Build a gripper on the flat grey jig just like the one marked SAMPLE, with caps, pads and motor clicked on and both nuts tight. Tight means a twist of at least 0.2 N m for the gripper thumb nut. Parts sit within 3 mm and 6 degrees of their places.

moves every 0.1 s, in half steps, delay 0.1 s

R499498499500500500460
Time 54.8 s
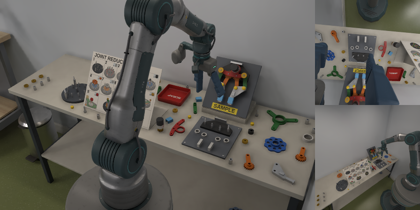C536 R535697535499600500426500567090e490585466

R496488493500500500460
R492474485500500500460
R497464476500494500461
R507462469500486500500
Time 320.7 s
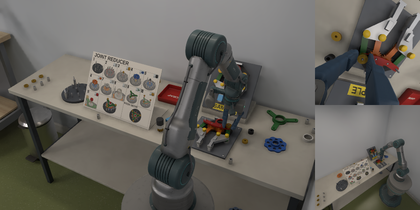C536 R567755547491600504413490548025e533625489

R511498509502622499500
R513498507501622499500
R514498504501622498500
R515498500501622498500
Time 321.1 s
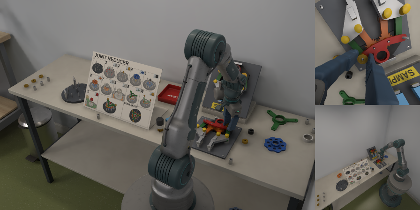C536 R569756549498600509492491599025e532624488

R514498497500622498500
R513498494500622500500
R512498492502618499500
R496498500500470500500
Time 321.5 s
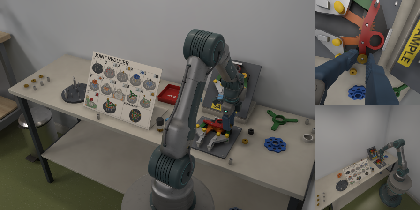C536 R572756548505600506570492571026e531624488

hold
hold
hold
hold
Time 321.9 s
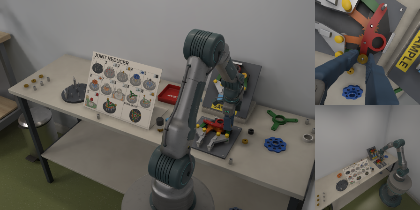C536 R571756548503600508542492590025e531624488

R502498499502516499500
R505498498501532497500
R505498497501540497500
R506498499502540499500
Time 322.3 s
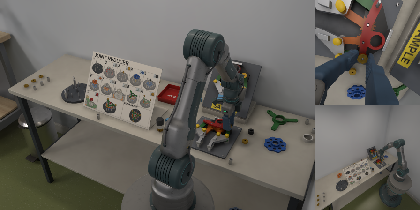C536 R572756548505600507554491584025e531624488

R506498498502540499500
R504498499502538499500
R504500499501530499500
R503500500501522499500
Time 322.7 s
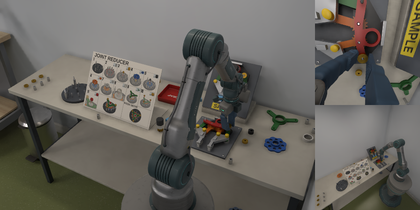C536 R573755547507600506573491567025e530624488

R503500500500518500500
R502500501500516500500
R503500500501516498500
R503498500501514498500
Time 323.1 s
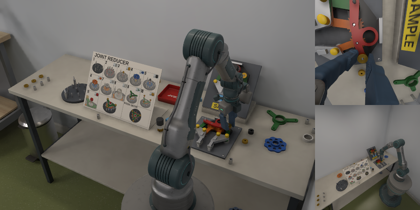C536 R573756547507600504580492559026e531624489

R503498500503514500500
R503500499503516499500
R503498499501516498500
R503500499501514498500
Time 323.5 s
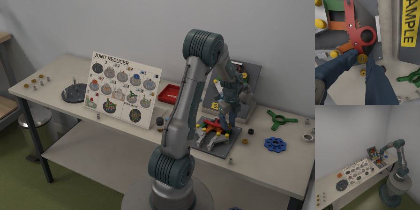C536 R573755547508600504586491550026e530624489

R502500501501514498500
R503500499501514498500
R503500499500510500500
hold
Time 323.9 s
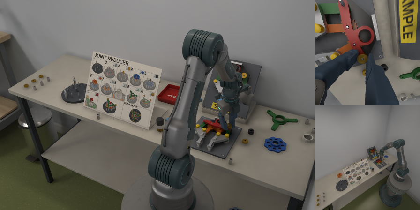C536 R573756547508600503590491543026e530624489

hold
R504498497501540498500
R504498491501580498500
R504500489501600498500
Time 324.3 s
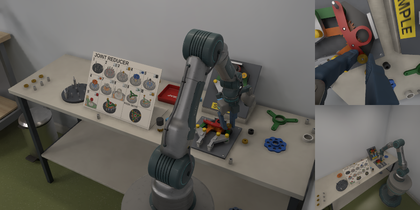C536 R573756546509600501598491518026e530624489

R503500486500594498500
R500500490500562498500
R501498494500526498500
hold
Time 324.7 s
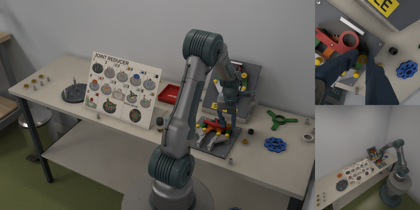C536 R573756545509600497596491474025e530624490

hold
R499498498500500500500
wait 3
R499498498500500500510
R499498498500500500506
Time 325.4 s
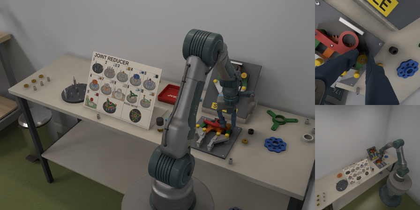C536 R573756545509600497596491474025e530624490

hold
hold
R499498498500498500500
R502498501500464500500
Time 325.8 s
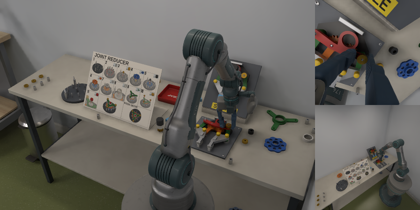C536 R573756545509600497596490474031e530624490

R504498507500420500500
R502496510500392500500
R498496512500386500500
R493498513500384500500
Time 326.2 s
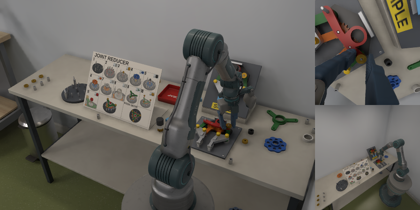C536 R574755547509600502595491530031e530624489

R491498511500384500500
R487498508502384501500
R486496505501384501500
R484498500500384500500
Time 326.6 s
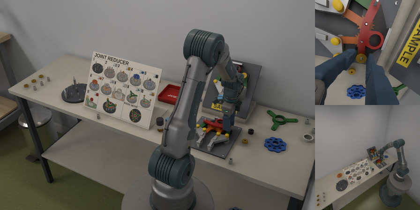C536 R572756549504600508543491590031e531624488

R485498499500388500500
R487498496500422500500
R494498496500464500469
hold
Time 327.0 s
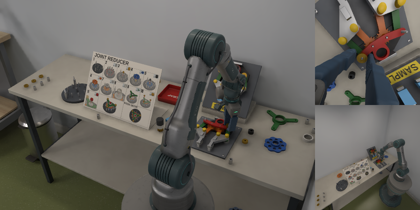C536 R569755549498600509479491597031e531624488

R500498498
hold
hold
hold
R506498499500542500500
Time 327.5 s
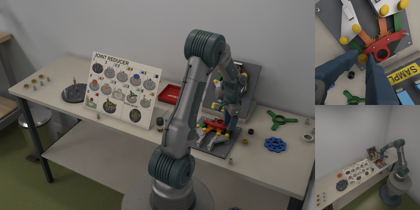C536 R569756549498600509478491597025e532624488

R510498500500584500500
R510498497502606500500
R496498498502474500500
hold
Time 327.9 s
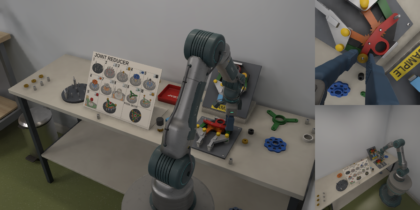C536 R571756549502600508524492597026e531624488

hold
hold
hold
R502498500500514500500
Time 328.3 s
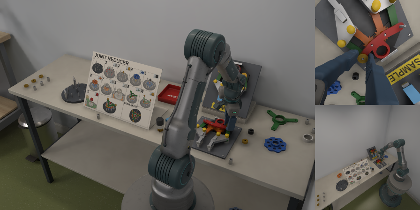C536 R570755549499600509494491599025e531624488

R504498500500530500500
R504498500500540500500
R504498500500540498500
R504496500500540498500
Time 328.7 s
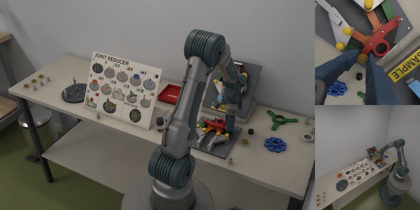C536 R571756549500600508511492599025e531624488

R502496500502538500500
R502496500502530500500
R500496500502522499500
R500498500500518500500
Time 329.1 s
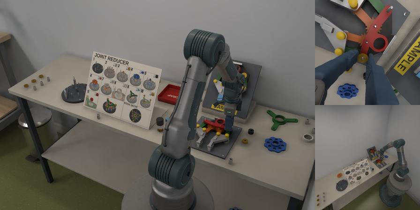C536 R572756548503600508534492594025e531624488

R500498500500516500500
R501498502502514499500
R501498502502514499500
R501498502502516499500
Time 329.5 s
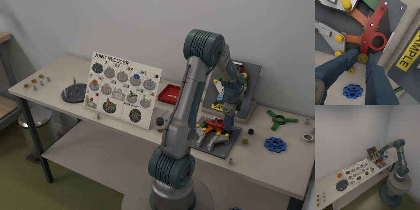C536 R572756548504600507543492590026e531624488

R500498500502516499500
R501498502502514499500
R501498502500514500500
R501498502500514500500
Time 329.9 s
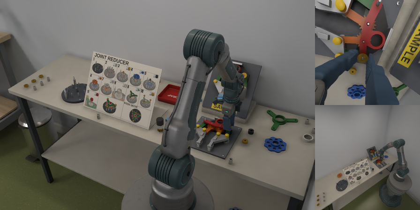C536 R572755548505600507552492585026e531624488

R501498502502514499500
hold
R500498503
hold
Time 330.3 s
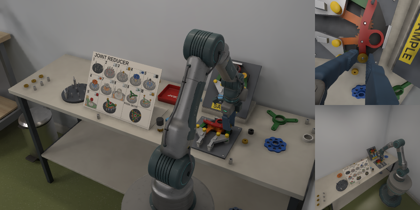C536 R572755548505600506559492580026e531624488

hold
R503498498502548499500
R505498494502594499500
R506498492501618499500
R498498499500500500500
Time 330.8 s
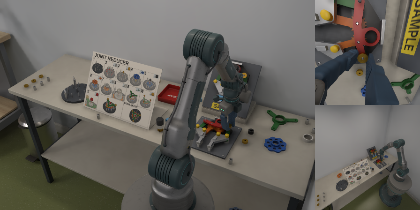C536 R573755547507600504580492559026e531624489

hold
R498498499
hold
hold
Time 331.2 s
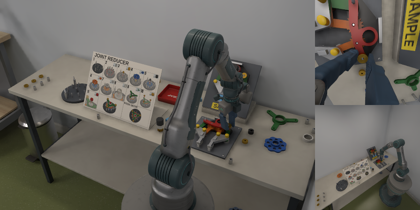C536 R573755547507600504581492559025e530624489

R501498498500502500500
R501498498501514498500
R502498497501530498500
R502498497503540499500
R503500495503540499500
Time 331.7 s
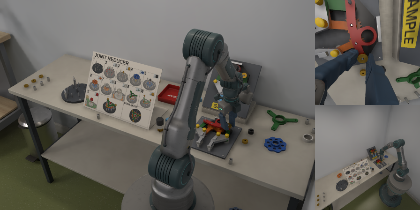C536 R573755547508600503587492548026e530624489

R504500497501530498500
R503500497501520498500
R503500499500514500500
R503500499500514500500
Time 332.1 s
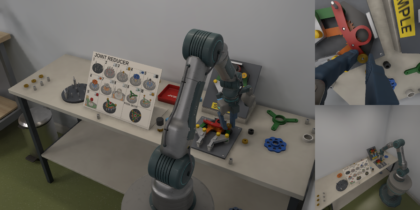C536 R573755546509600502595491531025e530624489

R503500499501514498500
R502500499501516498500
R503500497501524498500
R503500495500532500500
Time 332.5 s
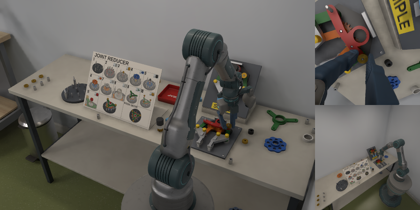C536 R573755546509600501597491522025e530624489

R503498494500530500500
R502498496500522498500
R502498498502516498500
R502498498502514498500
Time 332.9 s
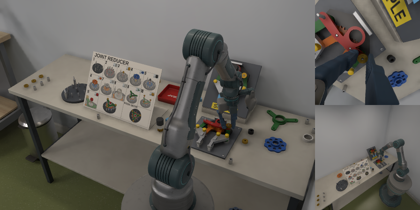C536 R573755545509600499600491504026e530624489

R502498498500514500500
R502500498500514500500
hold
hold
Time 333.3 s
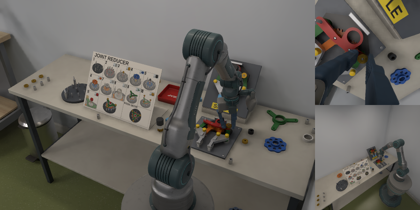C536 R573755545508600499600491495026e530624490

R502500498500502498500
hold
hold
R500498498500500500500
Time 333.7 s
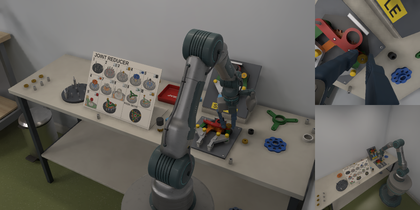C536 R573755545509600498599491494026e530624490

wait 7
R500498498500500500510
R500498498500500500505
R502498498
hold
R500498496502500498500
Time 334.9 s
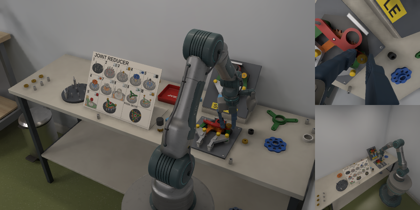C536 R574755545509600498599491494031e530624490

hold
R498498498500500500500
hold
hold
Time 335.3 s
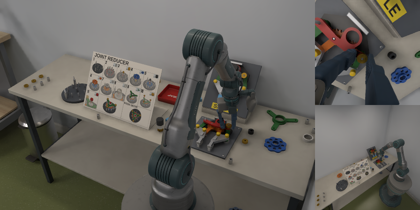C536 R574755545509600499599491493031e530624489

R500498498500494500500
R500498504500456500500
R500498510500414500500
R497496512500392500500
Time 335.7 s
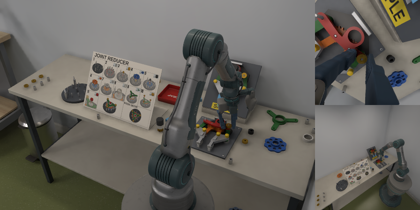C536 R574756546509600500599491513031e530624489

R494496509502396500500
R494498504502432501500
R496498499500472500469
R497498497500496500500
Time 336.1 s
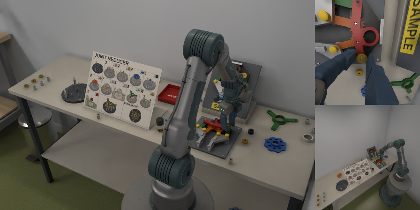C536 R573756548507600506574491566031e531624488

hold
hold
hold
hold
R501496499500516500500
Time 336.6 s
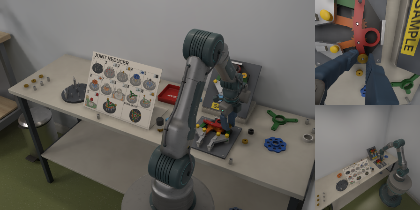C536 R573756547507600506574491567025e530624488

R503496497500532500500
R503498497500540500500
R498498499500492500500
R497498501
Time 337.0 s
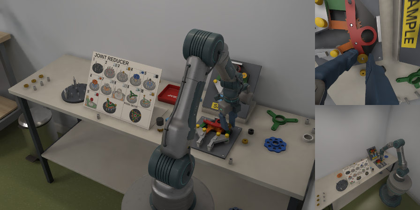C536 R573756547507600504584492553026e530624489

hold
hold
hold
R500498500501516498500
R501498498503530500500
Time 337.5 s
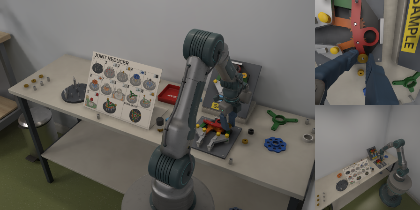C536 R573756547507600505578492562025e530624488

R501498498503540500500
R498498499500488500500
R498498499498472499500
hold
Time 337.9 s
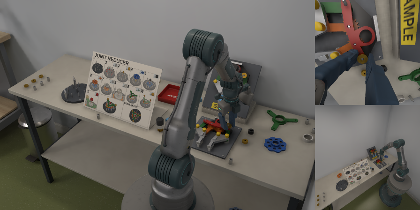C536 R573755547507600505584491553026e530624488

hold
hold
R500498497500500500510
R500498497500500500505
hold
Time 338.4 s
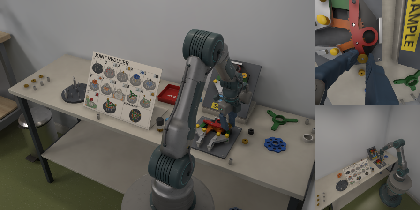C536 R573755547507600505580491559027e530624488

hold
hold
hold
R498482499
R501466498
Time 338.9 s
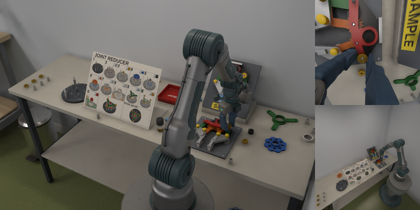C536 R573755547507600505580491559030e530624488

R504456495500492500500
R509462492500480500505
R514474485500462500500
R518484482501448498500
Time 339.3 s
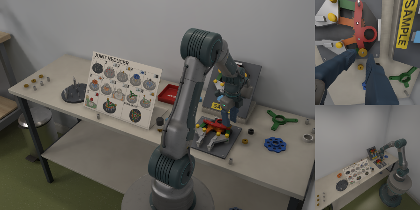C536 R574748546507600505574492567030e528621485

R523492477501440499500
R524496475500436500500
R524498475500434500500
R523500475500434500500
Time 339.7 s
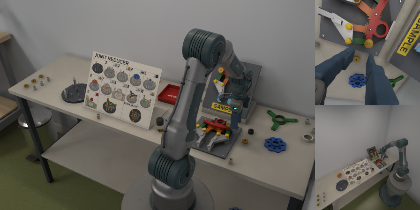C536 R579747542504600508539491592035e530620481

R523500475500434500500
R523504474500436500500
R520514478500442500500
R514524480500452500500
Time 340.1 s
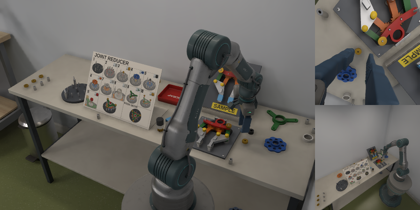C536 R584748537499600510494490599035e533621479

R510528487500470500500
R503526493500486500500
R500516498
hold
